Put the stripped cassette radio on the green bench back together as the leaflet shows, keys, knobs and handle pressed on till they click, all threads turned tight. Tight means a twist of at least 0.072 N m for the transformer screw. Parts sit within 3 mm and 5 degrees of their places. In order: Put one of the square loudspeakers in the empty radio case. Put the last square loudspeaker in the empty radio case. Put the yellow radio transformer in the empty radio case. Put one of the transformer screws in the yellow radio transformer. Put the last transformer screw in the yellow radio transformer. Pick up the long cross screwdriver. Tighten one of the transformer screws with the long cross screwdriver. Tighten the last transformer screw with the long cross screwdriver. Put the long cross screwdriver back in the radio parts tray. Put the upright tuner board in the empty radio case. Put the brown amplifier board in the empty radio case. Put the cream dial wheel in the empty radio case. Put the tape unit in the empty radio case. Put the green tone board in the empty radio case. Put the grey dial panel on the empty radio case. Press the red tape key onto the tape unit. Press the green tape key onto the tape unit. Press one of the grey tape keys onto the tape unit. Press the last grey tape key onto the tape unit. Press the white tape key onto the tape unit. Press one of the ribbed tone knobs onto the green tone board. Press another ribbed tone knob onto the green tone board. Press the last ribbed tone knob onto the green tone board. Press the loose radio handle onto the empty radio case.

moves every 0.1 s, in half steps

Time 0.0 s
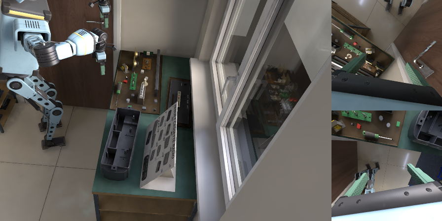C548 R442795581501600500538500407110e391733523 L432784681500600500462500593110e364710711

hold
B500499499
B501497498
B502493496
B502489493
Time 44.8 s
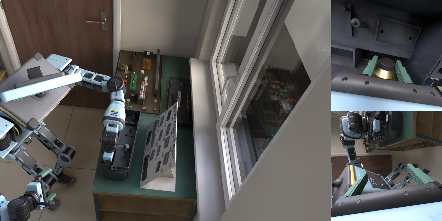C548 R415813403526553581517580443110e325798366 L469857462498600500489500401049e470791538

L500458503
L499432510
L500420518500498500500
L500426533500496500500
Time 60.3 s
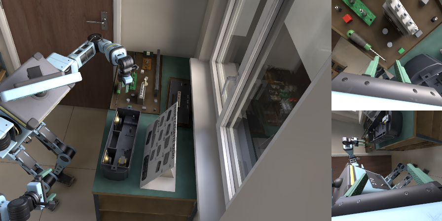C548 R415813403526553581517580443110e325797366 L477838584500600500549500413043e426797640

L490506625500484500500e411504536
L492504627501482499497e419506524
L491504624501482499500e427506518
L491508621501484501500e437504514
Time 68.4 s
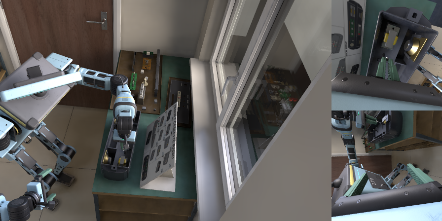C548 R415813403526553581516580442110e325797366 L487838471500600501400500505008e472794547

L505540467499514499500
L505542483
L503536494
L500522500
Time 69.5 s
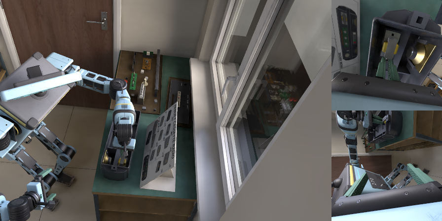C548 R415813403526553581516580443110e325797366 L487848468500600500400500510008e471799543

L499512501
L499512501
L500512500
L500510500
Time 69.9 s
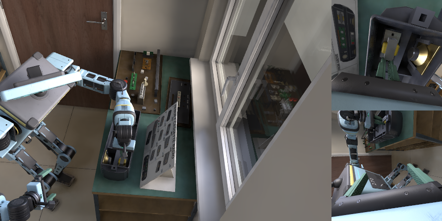C548 R415813403526553581516580443110e325797366 L487850468500600500400500510008e471800543

L499510501
L499510501
L500510500
L500508500
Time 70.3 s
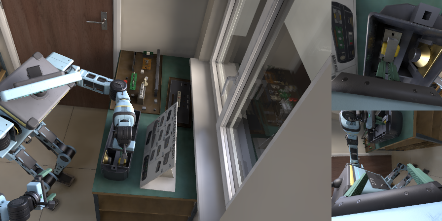C548 R415813403526553581516580443110e325797366 L487852468500600500400500510008e471802544

L500508500
L500508500
L500508500
L500508500
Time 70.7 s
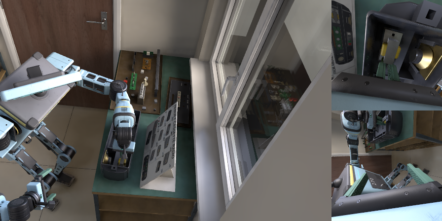C548 R415813403526553581516580443110e325797366 L487854468501600499400501510008e471802544

L500508500
L500508500
L500500500500500500500
hold
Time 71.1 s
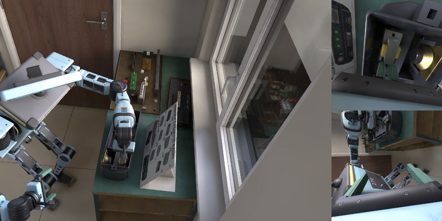C548 R415813403526553581517580443110e325797366 L487854468500600499400500510008e471803544

hold
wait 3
L500500500500500500510
L500500500501500499508
hold
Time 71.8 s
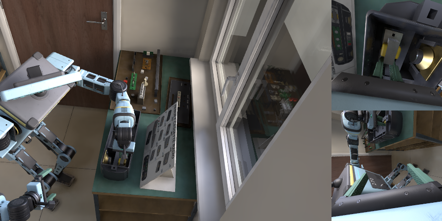C548 R415813403526553581516580443110e325797366 L487855468501600500400501510016e471803544

L500488500
L500468503
L506446511500498500500
L510430522500494500500
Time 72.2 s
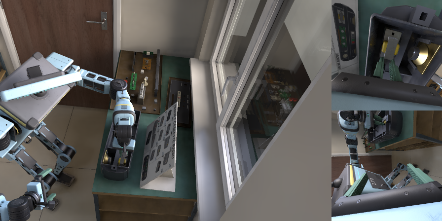C548 R415813403526553581516580443110e325797366 L487850468501600500400501510016e472799544

L516428539499490501503
L524436554499486501505
L534448576501482501500
L542460594501476501503
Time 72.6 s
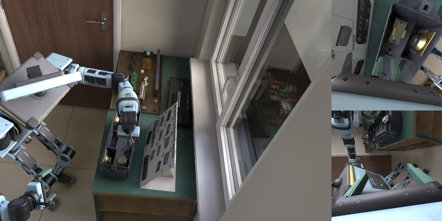C548 R415813403526553581517580443110e325797366 L493834481501600500400501499021e473793554

L547468606500474500500
L549472611500472500503
L552474613501472501500
L550482615501472501503
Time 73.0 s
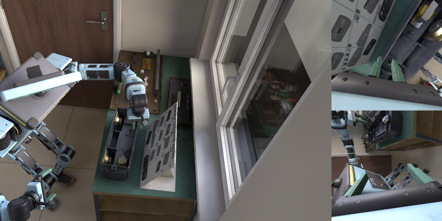C548 R415812403526553581517580443110e325797366 L503828505501600500402501479027e473791573

L552490616500470500500
L552496616500470500503
L552502616501472501500
L551508618503472500503e481500561
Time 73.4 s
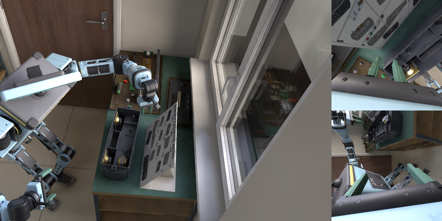C548 R415813403526553581517580443110e325797366 L515826530500600500409500458033e470791590

L552516616501472499500e479502556
Re500502500 L550522615500472500500e480506549
L546530605500474500500
L539536591501478499503
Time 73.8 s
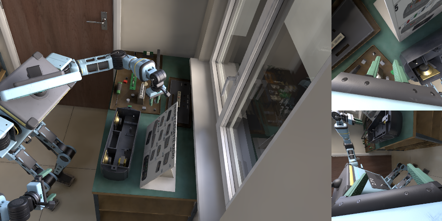C548 R415813403526553581516580443110e325797366 L525831554500600500420500440036e466793600

L532548572501482499500
L526566555500488500500
L518578540500492500500
L510586525501494499500
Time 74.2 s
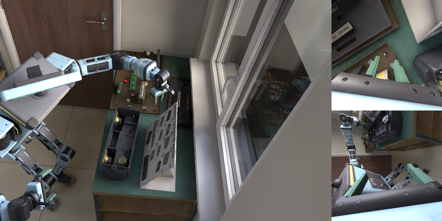C548 R415813403526553581516580443110e325797366 L531844567500600500427500432039e464798604

L503578511
L500558503
L500532500
L500514500
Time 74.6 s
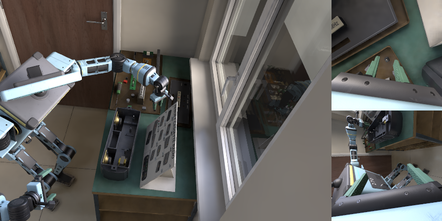C548 R415813403526553581516580443110e325797366 L532857569500600501428501431039e464803605

hold
hold
hold
L500500500500500500495
L497502500
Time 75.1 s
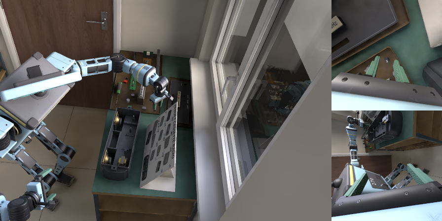C548 R415813403526553581516580443110e325797366 L532858569500600500428501431035e464803605

L496506502500500500492
L496510502
L496512502499498501494
L495510503
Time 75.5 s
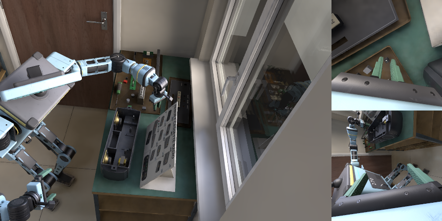C548 R415813403526553581517580443110e325797366 L531860569500600500428500430021e463804606

L495510503500500500494
L496510502500500500500
L496510502
L497510500
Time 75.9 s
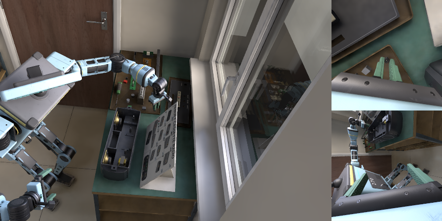C548 R415813403526553581516580443110e325797366 L530862570500600500428500430015e462805607

L497510500
L499510501
L500508500
L500508500
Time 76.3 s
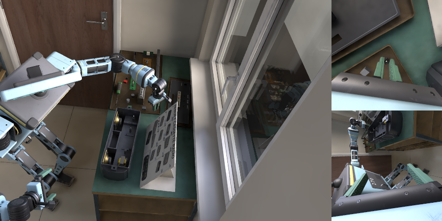C548 R415813403526553581516580443110e325797366 L530864570500600500428500430015e462806607

L500506500
L500506500
L500508500
L500500500
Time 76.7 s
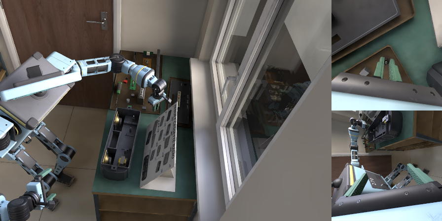C548 R415812403526553581517580443110e325797366 L530865570500600500428500430015e462806607

hold
hold
hold
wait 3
L500500503500498500485
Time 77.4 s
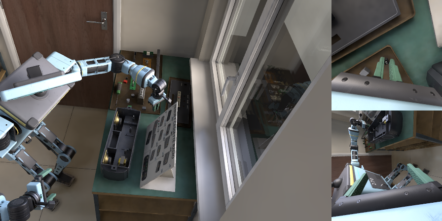C548 R415813403526553581516580443110e325797366 L530864570500600500428500430015e462806607

hold
hold
hold
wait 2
L500482500
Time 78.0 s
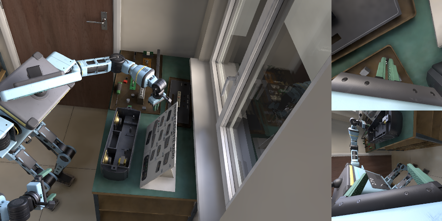C548 R415813403526553581516580443110e325797366 L530864570500600500429500430008e462806607

L500462500
L501448499
L501442499
L498436493500502500500
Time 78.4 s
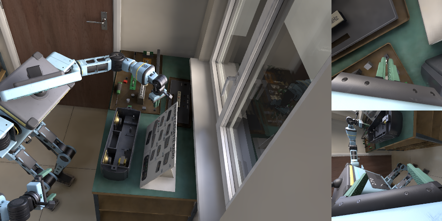C548 R415813403526553581517580443110e325797366 L530854570500600500429500430008e462802607

L495432488
L492432476501506501500
L488438462501508501500
L481448446500512500500
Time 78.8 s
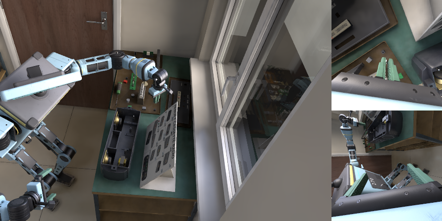C548 R415813403526553581517580443110e325797366 L528840565500600500426500432008e464797605

L475460432500514500500
L468476413499518501500
L463486394499522501500
L460494386500522500500e520492454
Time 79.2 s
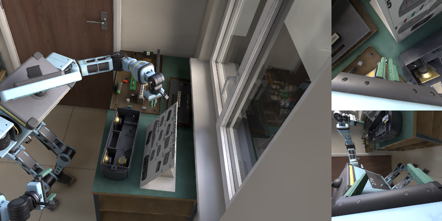C548 R415813403526553581516580443110e325797366 L521834547500600500418500443008e467796598

Re500500500 L458496385500524500500
L458496385500524500500
L459494383499524501500
L458500385499524501500
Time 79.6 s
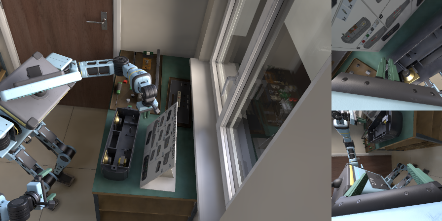C548 R415813403526553581516580442110e325797366 L512833521500600501409500459008e472794585

L458494385499524499500
L457494383499524499500
L458494385500524500500
L458496385500524500500
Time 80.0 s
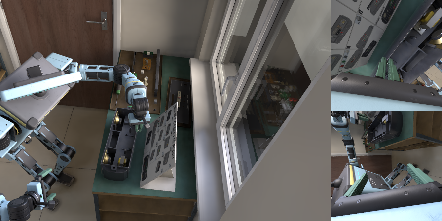C548 R415813403526553581516580442110e325797366 L503832496500600500403500476008e474793566

L458496385500522500500
L458494385499522499500
L460496386499524499500
L463500394499522499500
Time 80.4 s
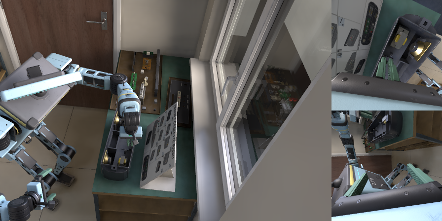C548 R415813403526553581516580442110e325797366 L494831471500600500400500493008e471791543

L466506406499520499500
L473518425500516500500
L478534443500512500500
L485552460499508499500
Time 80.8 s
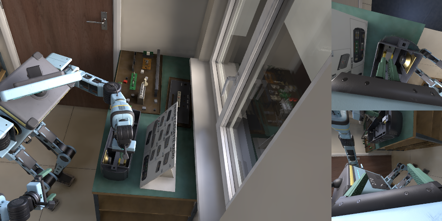C548 R415813403526553581517580442110e325797366 L487835454500600501400500506008e465792526

L490562472499506499500
L494556486
L498542496
L500522500
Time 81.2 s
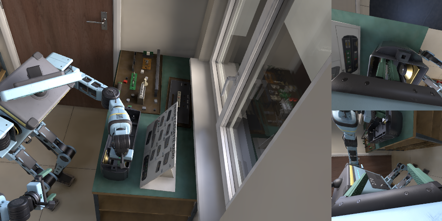C548 R415813403526553581516580443110e325797366 L486845450500600500400500508008e463798524

L500508500
hold
hold
hold
L500502500
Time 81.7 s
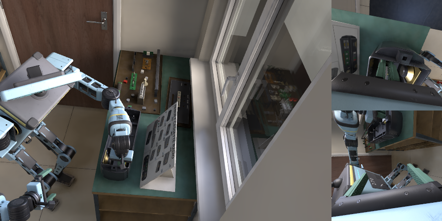C548 R415813403526553581516580443110e325797366 L486847450500600500400500508008e463798524

L500506500
L499510499
L497512500
L497512500499502501500
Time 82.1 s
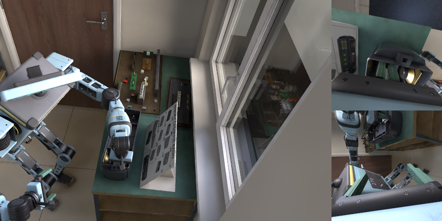C548 R415813403526553581516580443110e325797366 L485850450500600500400500508008e463799524

L499510501
L500510500
L500510500
L500510500
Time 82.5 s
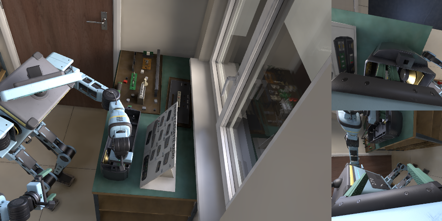C548 R415813403526553581516580443110e325797366 L485852450500600499400500509008e464801524

L500510500
L500508500
L500508500
L500508500
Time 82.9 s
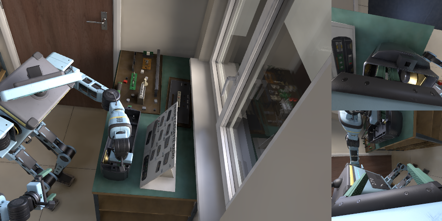C548 R415813403526553581516580443110e325797366 L485854450500600499400500509008e464802524

L500508500
L500508500
L500508500
L499508501
L500500500
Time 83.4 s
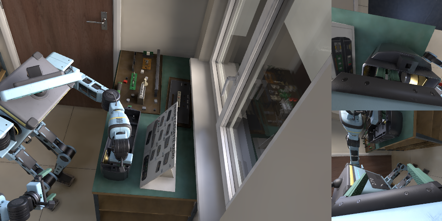C548 R415812403526553581517580443110e325797366 L485854450500600499400500509008e464802524

hold
hold
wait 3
L500500500500500500510
L499500501500500500508
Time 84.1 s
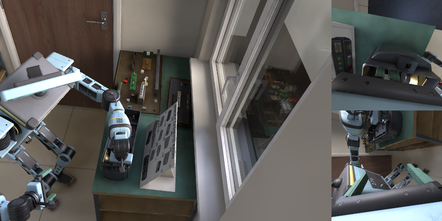C548 R415813403526553581516580443110e325797366 L485855450500600499400500509017e463802524

hold
L501488501
L500470500
L500444503
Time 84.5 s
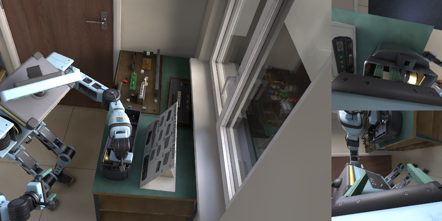C548 R415813403526553581516580443110e325797366 L485851450500600499400500509016e464801524

L502424510
L503418524
L501428538500500503504
L503446554
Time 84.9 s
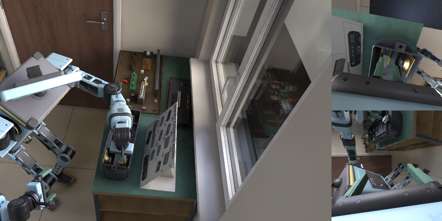C548 R415813403526553581517580443110e325797366 L485835455499600499400500509020e466793529

L504462571502498504504
L507478592502498504500
L506488610500500506503e529494612
L507498621500500506500e523490622
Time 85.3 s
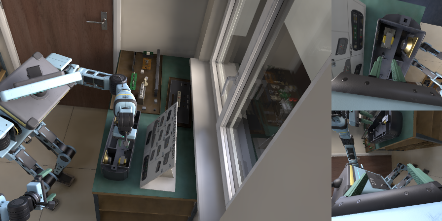C548 R415813403526553581517580443110e325797366 L487829474497600499400497509027e472791548

L507500624502498507504e513496621
L506502626502498507500
L503502626502500507504
L500508626502500507500
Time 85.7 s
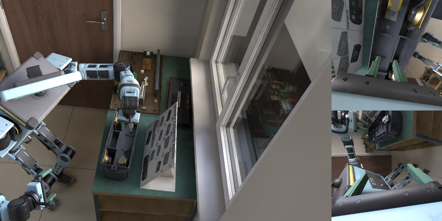C548 R415813403526553581517580443110e325797366 L488829501493600500401493508035e473791574

L497508626500500506503
L494510626500498506500
L487514625502498507504
L483518624502500507500
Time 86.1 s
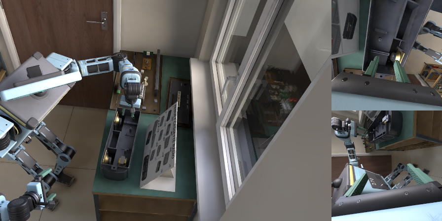C548 R415813403526553581517580443110e325797366 L486832529490599500401490507042e467795599

L482518623500500506503e443506600
L477522622500500506500e433502599
L473524621502498504504
L471526619503498505500
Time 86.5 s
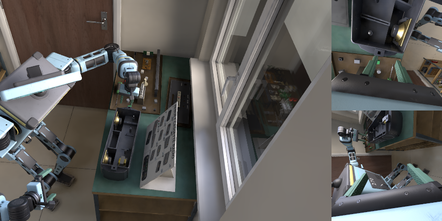C548 R415813403526553581516580443110e325797366 L481836555486599500401486506049e452796621

L470526618502500507504
L468528617500500506500
L467528618502498504503
L468528614502498504500
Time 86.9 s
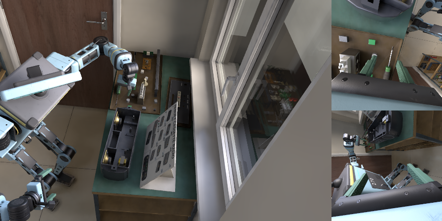C548 R415812403526553581517580443110e325797366 L475843581482598501402482505056e432797637

L471526605500500506500
L477522586
L484518560501500501500
L491520535
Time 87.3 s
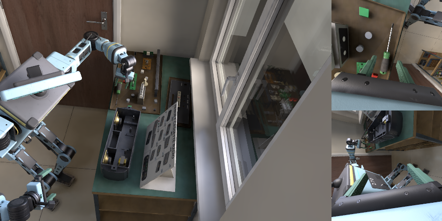C548 R415812403526553581517580443110e325797366 L469847600480598501402480505056e417796644

L497524516501500501500
L500520506
hold
L500502500
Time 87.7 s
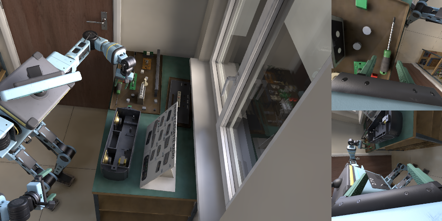C548 R415813403526553581516580443110e325797366 L469851602479598501402479505056e416796644

hold
hold
L497508500500496500494
L496516502500494500484
L492528503500492500500e490506505
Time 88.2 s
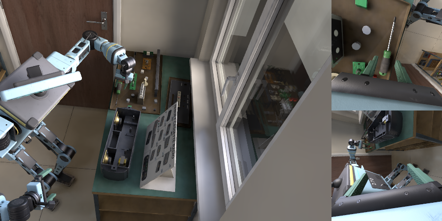C548 R415813403526553581517580443110e325797366 L468853602479598501402479503040e416795644

L489536503500490500500
L490540502
L492540500
L492534500
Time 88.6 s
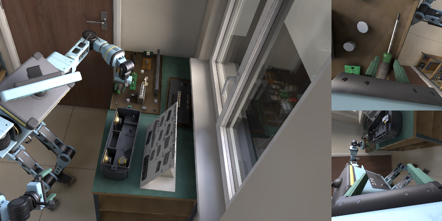C548 R415812403526553581517580443110e325797366 L466861602479598500402479499040e414796645

L493528502
L496516502
hold
L501500499
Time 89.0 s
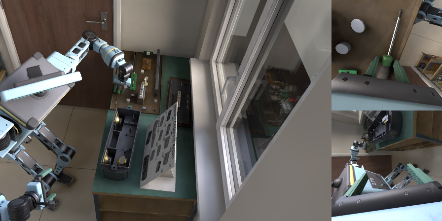C548 R415813403526553581517580443110e325797366 L465865603479598500402479499040e414796645

L500500500500500500478
L500500500
hold
hold
